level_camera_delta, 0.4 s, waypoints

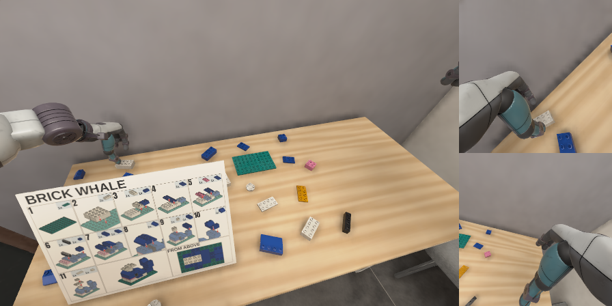R 485 191 344, 0 100 0, 19 0 98, 119, tips 21 -14 152, 30 130 154, 6 130 155. L -408 519 502, 0 100 1, -4 1 -100, 32, tips 21 -20 153, 22 -90 155, 9 -55 92. Base. Head 11 46. Camera 595, 0 72 69, 100 0 0

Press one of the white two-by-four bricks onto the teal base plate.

R500500500 L492512502500499500498t500497500i500497500m500500501 B500500500 E499500
